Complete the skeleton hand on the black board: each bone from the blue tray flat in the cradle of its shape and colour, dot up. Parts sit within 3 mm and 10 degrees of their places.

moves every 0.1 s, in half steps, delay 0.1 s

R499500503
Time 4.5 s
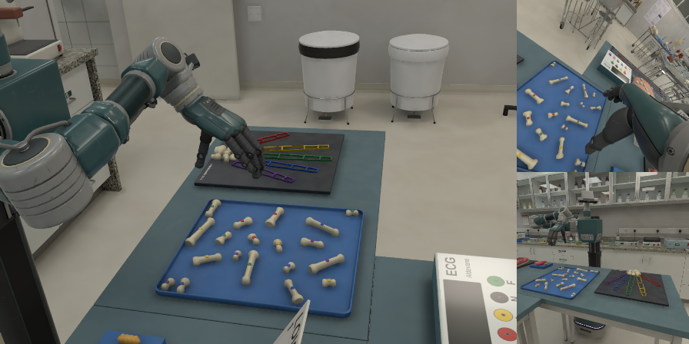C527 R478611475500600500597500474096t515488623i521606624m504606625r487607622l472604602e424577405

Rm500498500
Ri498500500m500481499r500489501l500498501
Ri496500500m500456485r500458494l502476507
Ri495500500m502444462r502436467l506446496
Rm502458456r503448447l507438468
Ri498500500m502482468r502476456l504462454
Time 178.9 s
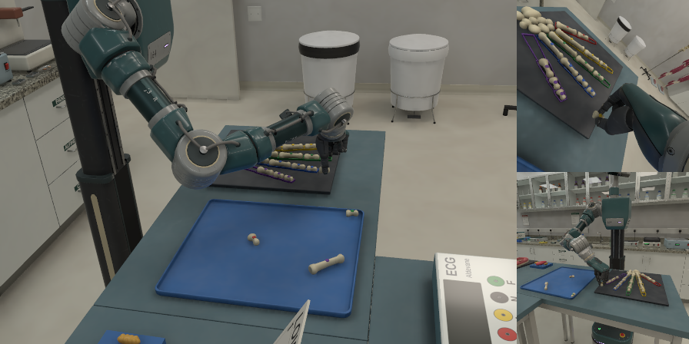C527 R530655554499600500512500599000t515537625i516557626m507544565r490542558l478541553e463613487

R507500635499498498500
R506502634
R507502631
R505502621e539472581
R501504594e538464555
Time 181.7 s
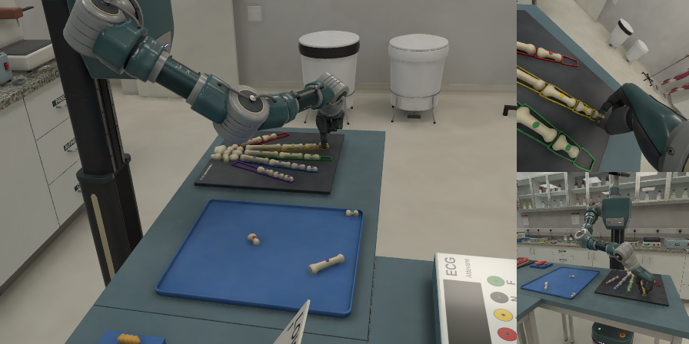C527 R535662603500600500509500600000t515537625i516557626m507544565r490542558l478541553e481604519

hold
Rt501504499i501496499
Rt499500500i500499500e506492499
R498500501500498500500t500499500i500501500
Rt500498500i500502500
Rt500498500i499502500
R496498502t500497500i499503500
R497484499t501491499i499509499m500500502r500500502l500500502e509484491
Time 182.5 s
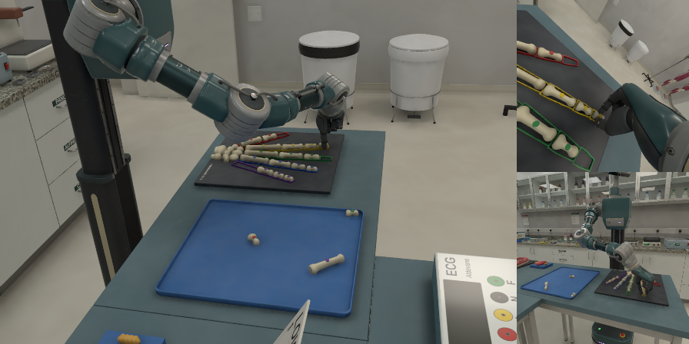C527 R535662603500600500508500600002t514535625i516559626m507544565r490542558l478541553e482603519

R498470496t500490499i499510499m500501504l500500503e518472481
R497468479499498498500t500493500m500501504r500497504l500499503e514476467
R493478457499496498500t500497500i500503500m499501504r500497504l500500503e501488455
R491484418500492500500r500498503e490496430
R489486390500488500500m500500502r500500502l500500502e481498412
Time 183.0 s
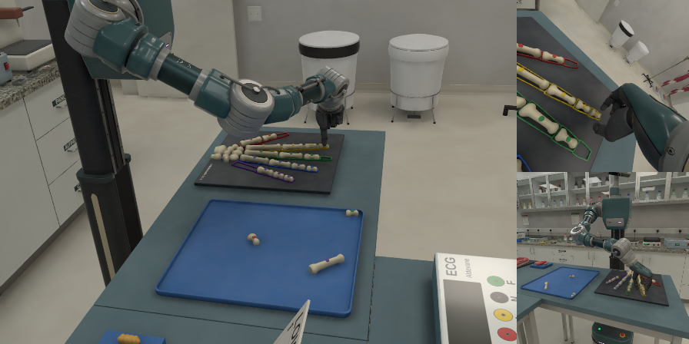C527 R534657600500600500508500600017t515525624i515569625m507545569r490540561l478540556e484599512

R490492373500486500500m500500502e474498404
R488494369501486502500r500501502e469494409
R487498367501484502500m500500501l501500501
R488498369500484500500m500499501
R488500369498484501500
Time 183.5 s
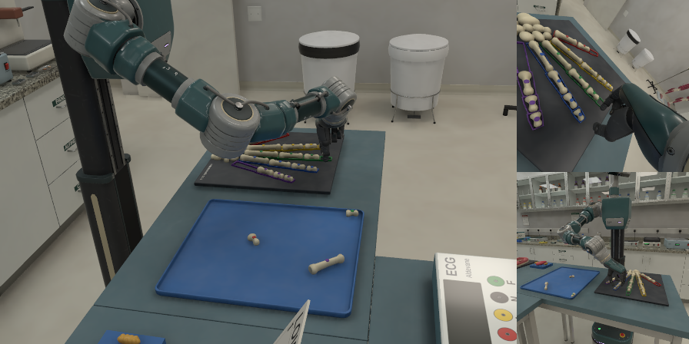C527 R532655570501600500497500600017t515525624i515569625m506545572r490540565l478540558e476598488

R488500369498486501500m500499501r500500501l500499501
R490502368498486501500m500499501e465482439
R490500368498486501500e468480444
R490500368498484501500m500500501e469480452
R488500369501484502500e471482461
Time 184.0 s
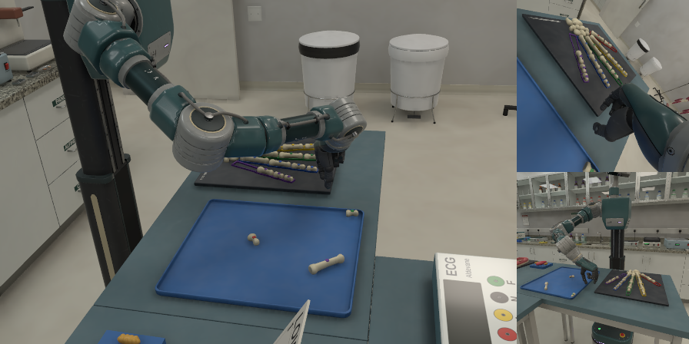C527 R528655532501600500482500598016t515525624i515569625m506543574r490540566l478539560e466594470

R489500371501486502500e475480465
R489500371498486501500
R488502369498486501500
R488502369498486501500
R489506375498486501500
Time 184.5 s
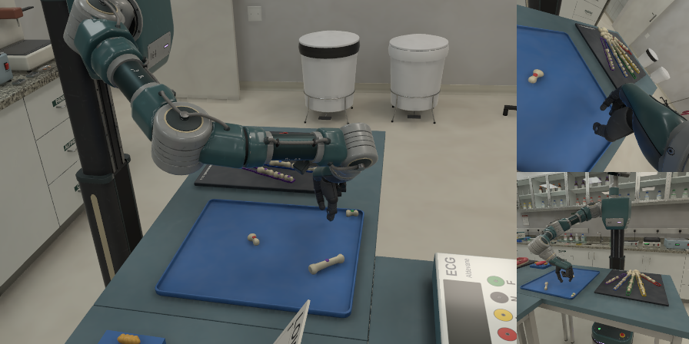C527 R525655498500600500469500595016t515525624i515569625m506544574r490540566l478539560e459590461

R491508385498486501500
R493512413498490501500
R494512443497492499500
R495516474
R497516493
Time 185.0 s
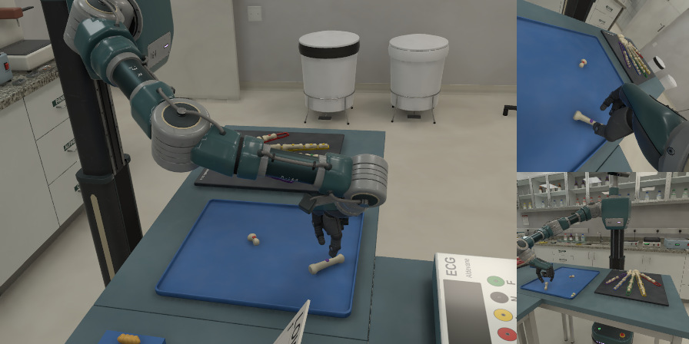C527 R523658471500600501460500592016t515525624i515569625m506544574r490540566l478539560e459588461

hold
R499504503e511496506
hold
R499498503
R497500503t500503500i500499500
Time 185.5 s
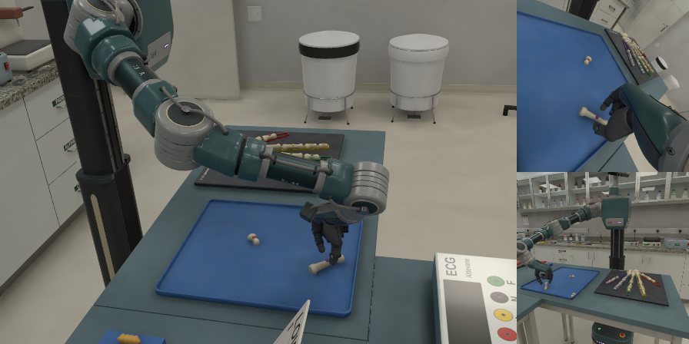C527 R523660470500600500459500591016t515525624i515569625m506544574r490540566l478539560e461588462

R498510505t500505500i500496500
R498522505
R500524504t500504500i500496500
R499516503t500504500i500496500
R497506503i500496500
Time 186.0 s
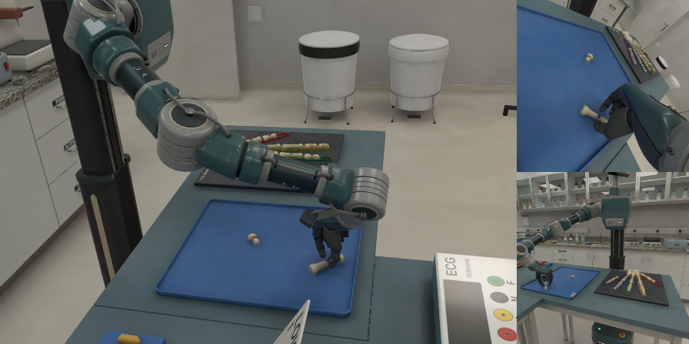C527 R523664470500600500459500591009t515530624i515565625m506544574r490540566l478539560e462589464

Rt500504500i500496500
Rt500504500i500496500
Rt500504500i500496500
Rt500504500i501496500
Rt500502499i500498499
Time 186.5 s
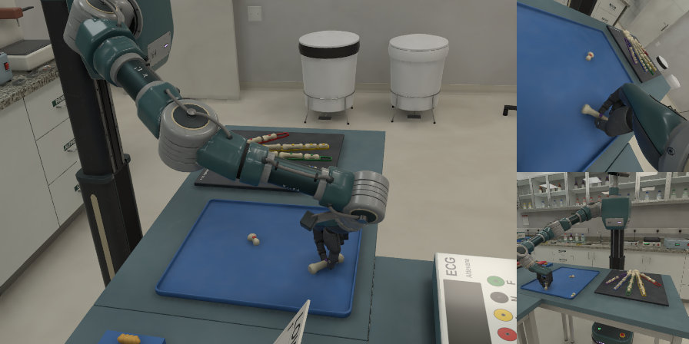C527 R523665470500600500459500591002t515535624i516560625m506544574r490540566l478539560e462590464

Rt500506498i501494498m500500498r500501498l501500499
Rt501509497i502491497m500500497r500500497l501500497
Rt501509497
R497496503t501509497i501491497m500500497r500500497l501500497
R497482503m500500497r500500497l501500497
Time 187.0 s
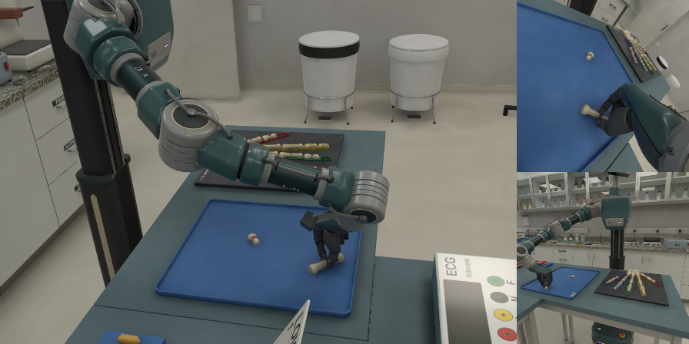C527 R523665470500600500459500591000t515537624i516558625m506544572r490540564l479539558e462590464

R495468504500502500500m500500497r500500497
R491462519500506500500m500500497r500500497l500500498
R480466542501512502500m500500497r500500497l500500498
R466472575501522502500
R456478601500530500500m500500497r500501498l500501498e435500459
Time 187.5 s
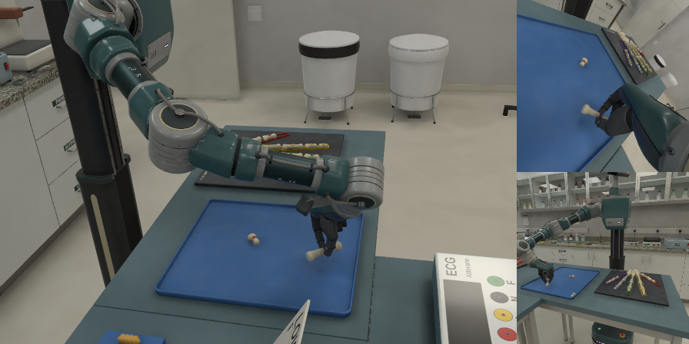C527 R521659474500600500463500593000t515537624i516558625m507544567r491540559l479539554e457588459

R450484617502534499500e435500464
R447490624502536499500e444504473
R448494625502538499500m500501498r499501499l500501499e452508482
R448498625502538499500e464508488
R448500625503538501500
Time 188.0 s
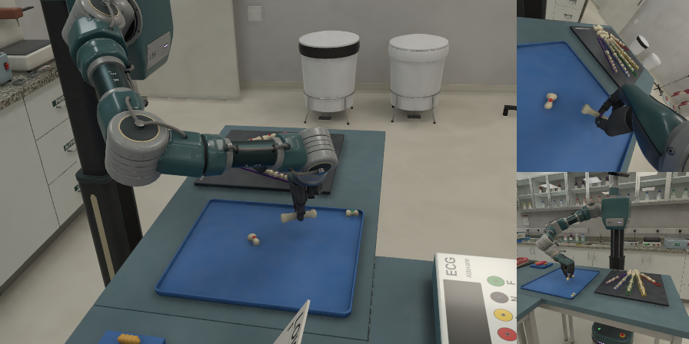C527 R510655503500600499492501600000t515537624i516558625m507544564r490541557l479540552e442589451

R447500624501538502500m500500499r500502499l500501499
R447498624500536500500
R448498625502536499500
R448498625502538499500
R447500624500538500500
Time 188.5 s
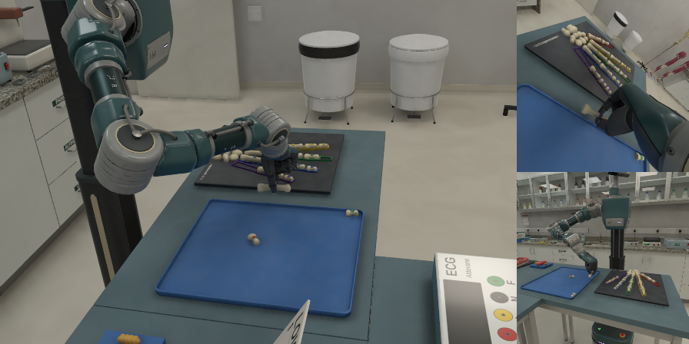C527 R497655534500600500524500597000t515537624i516558625m507545563r490543556l478542550e439593452

R447500624500536500500
R449502625500536500500
R451502619500536500500
R455502609499534498500
R466502584499528498500
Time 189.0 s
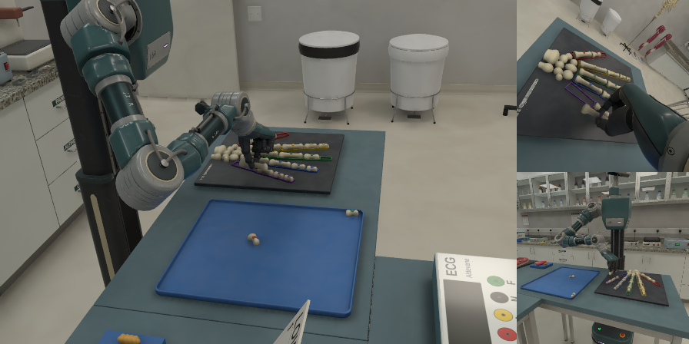C527 R484656566499600500554500584000t515537624i516558625m507545563r490543556l478542550e442613469

R476504557499518498500
R487510528500510500500
R495516509
R499512503
hold
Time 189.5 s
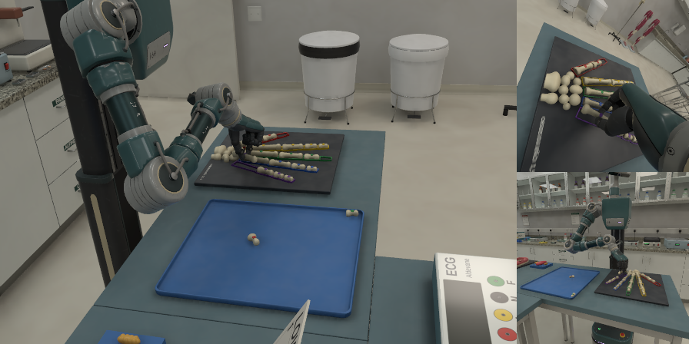C527 R479657579500600500566500575000t515537624i516558625m507545563r490543556l478542550e440624482

hold
hold
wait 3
R500500504
hold
hold
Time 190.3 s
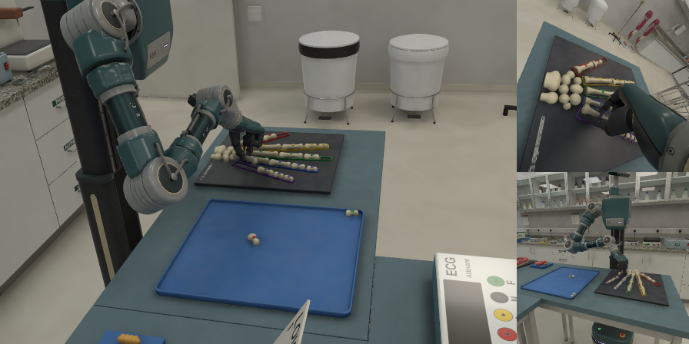C527 R479658579500600500566500575000t515537624i516558625m507545563r490543556l478542550e440624483

hold
R499506498
R499512494
R498516496
R498518501499498498500
R497516503
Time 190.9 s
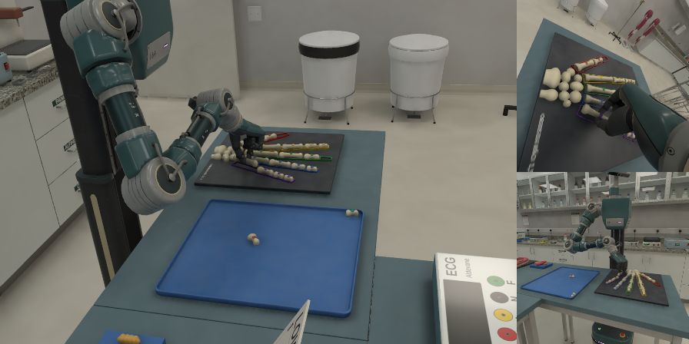C527 R479660578500600500566500575000t515537624i516558625m507545563r490543556l478542550e439624482

R499512503500500500500
hold
hold
hold
Rt501504499i501496499
Rt500499500i500499500
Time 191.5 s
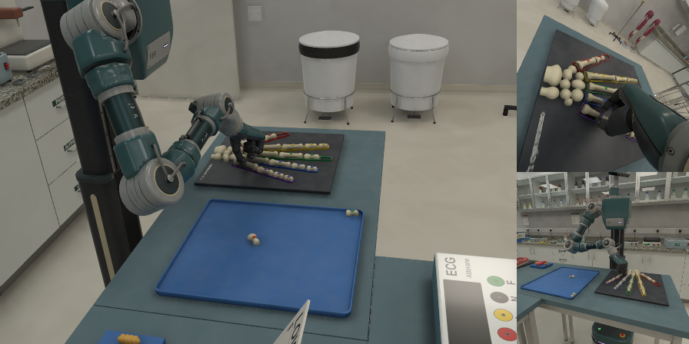C527 R479662578500600500565500576000t515537624i516558625m507545563r490543556l478542550e438624482

Ri500501500
Rt500498500i500502500
Rt500498500i500502500
R498498501t500498500i499503500
R498484501t500492500i499508500m500499504r500500503l500499503
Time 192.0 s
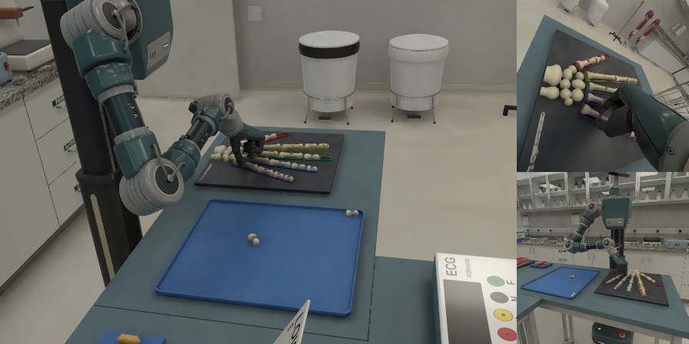C527 R479663578500600500565500576002t515535624i516560625m507545563r490543556l478542550e438624482

R499470498t500492500r500499504
R500470485500502500500t500493500m500499508r500498507l501498506
R502478462499506498500m500500505l500499503
R506486427499510498500m500500504r500501503l501498503
R508490402500514500500m499500502r500500502l501499503
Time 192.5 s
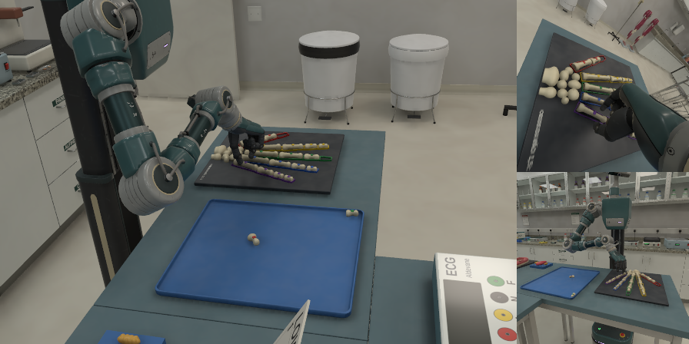C527 R480657574500600500567500574015t515526624i515568625m507544570r490541562l478540556e437622478

R509492386498518501500m499500502r500500502
R509494381498518501500m500500502r500499503l500500502
R511498380500518500500m500500502r500499501
R509500381500518500500m500500502r500499501l500500501
R509502381500520500500e442406432
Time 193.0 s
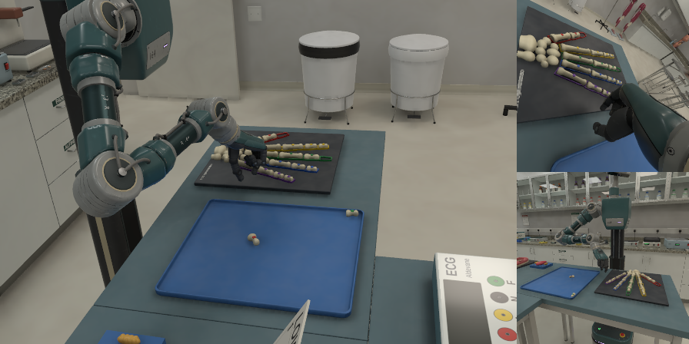C527 R482655545501600500577500564015t515526624i515568625m506543573r490541566l479539559e423607457

R510500379498520501500e446404441
R512502378498518501500
R509504381500518500500
R509508386500518500500
R508512393500516500500
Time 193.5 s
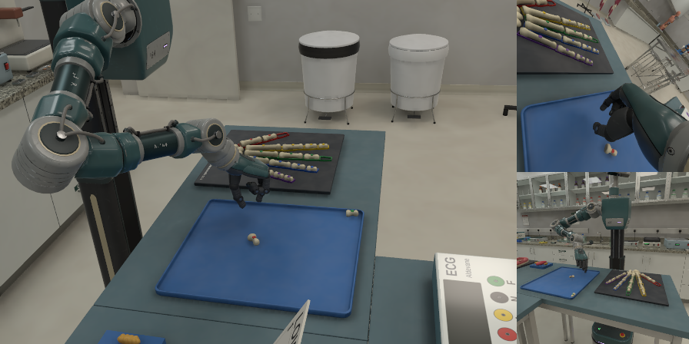C527 R484656516500600500586500552015t515526624i515568625m506543574r490540566l479539560e409584443

R506514418500512500500
R504516446500508500500
R502518475498504501500
R499518494497502499500
R499512503
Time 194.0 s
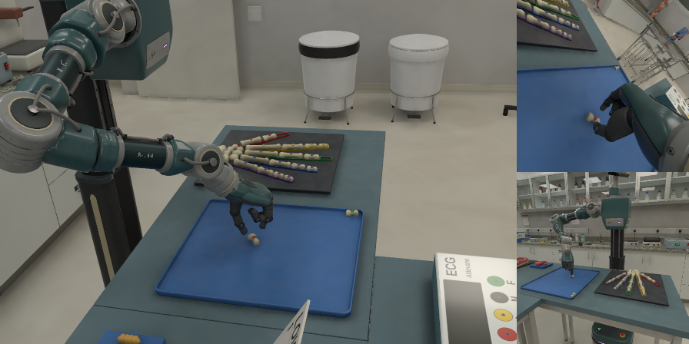C527 R486659494500600500591500541015t515526624i515568625m506543574r490540566l479539560e404575441

hold
R499498503500500500500
hold
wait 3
R497514503t500504500i500495500
R498526505
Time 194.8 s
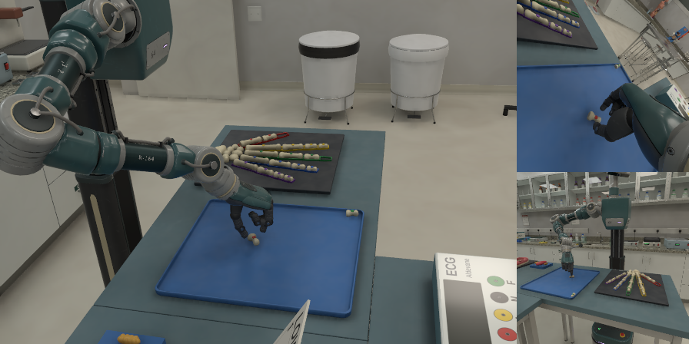C527 R486661494500600500591500541015t515526624i515568625m506543574r490540566l479539560e404576441

R498526505t500504500i500495500
R499518503t500504500i500495500
Ri500495500
Rt500503500i501494500
Rt500503500i501494500
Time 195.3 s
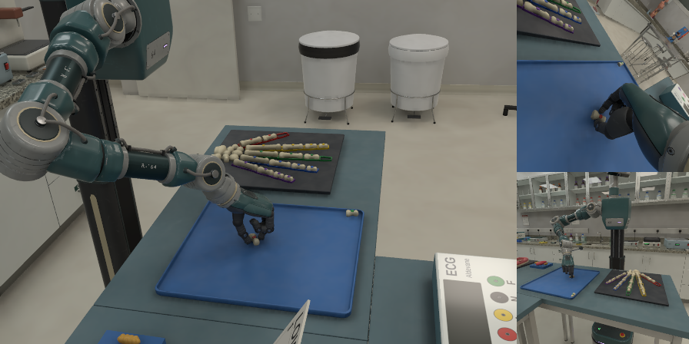C527 R486666494500600500591500541007t515531624i515562626m506543574r490540566l479539560e405579442

Rt500504500
Rt500504500
Rt500504500
Rt500501499i501495498
Rt500505498i501490497m500500498r500501498l500501498
